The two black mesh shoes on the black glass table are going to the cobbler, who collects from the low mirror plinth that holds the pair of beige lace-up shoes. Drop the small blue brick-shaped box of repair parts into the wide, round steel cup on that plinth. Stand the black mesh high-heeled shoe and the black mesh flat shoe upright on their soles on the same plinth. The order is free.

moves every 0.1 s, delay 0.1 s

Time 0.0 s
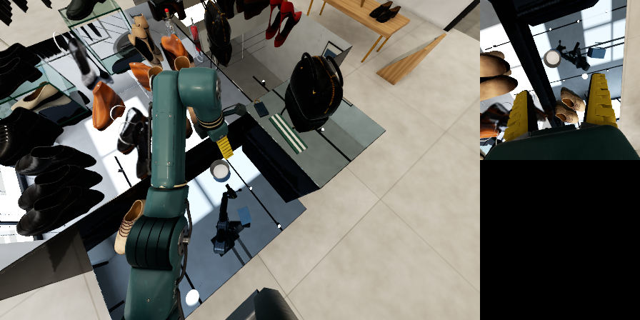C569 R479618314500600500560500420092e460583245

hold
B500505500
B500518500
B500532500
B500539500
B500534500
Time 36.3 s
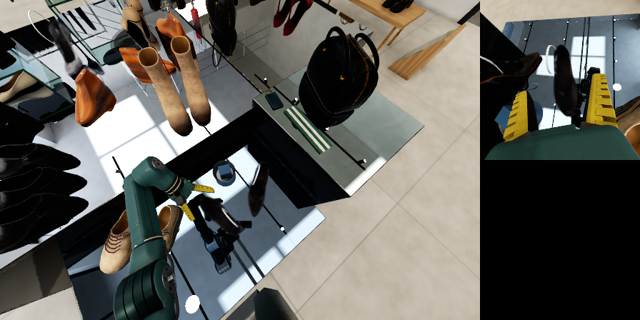C569 R462658268556575464446500416092e451598220

hold
hold
hold
hold
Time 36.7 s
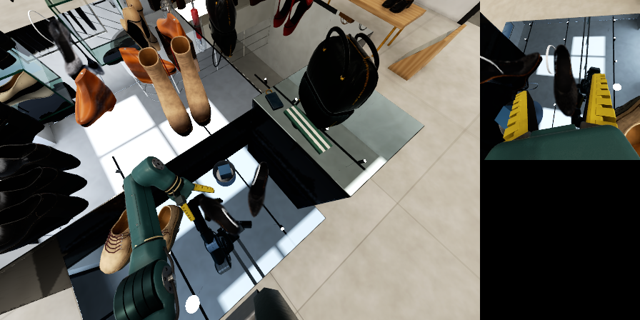C569 R462658268556575464446500416092e451598220

done
